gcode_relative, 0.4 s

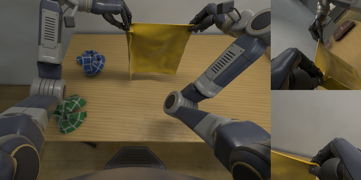R 550 -211 1162, 36 45 -82, 93 -14 33, 0, tips 16 42 125, 21 53 126, 3 47 126, -12 47 122, -27 49 110. L 555 35 1163, 18 -46 -87, -1 88 -47, 0, tips 15 -40 125, 22 -50 126, 5 -49 127, -13 -47 122, -28 -49 109. Base. Head 0 60. Camera 101 0 1479, 49 0 -87, 0 -100 0

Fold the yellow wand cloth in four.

T1 G91 G1 X-5.6 Y-2.5 Z-1.7 A-1.0 B-0.8 C2.7 S0.5
T2 G91 G1 X-16.5 Y-1.8 Z-1.5 A-0.1 B0.3 C0.2 S0.0
